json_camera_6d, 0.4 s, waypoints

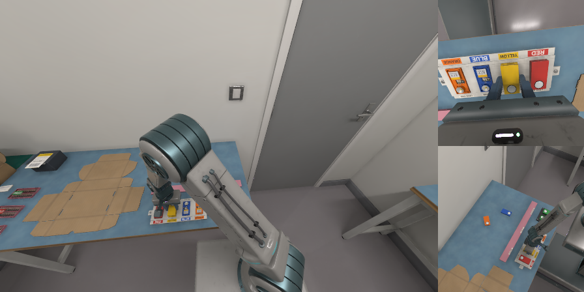R -226 296 702, -1 73 68, -100 5 -7, 36. Base. Camera 734, 0 -73 -68
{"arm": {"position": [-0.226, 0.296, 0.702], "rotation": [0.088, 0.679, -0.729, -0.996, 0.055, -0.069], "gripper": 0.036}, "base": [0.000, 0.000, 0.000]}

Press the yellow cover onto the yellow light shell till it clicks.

{"arm": {"position": [-0.226, 0.298, 0.705], "rotation": [0.088, 0.679, -0.729, -0.996, 0.055, -0.070], "gripper": 0.028}, "base": [0.000, 0.000, 0.000]}
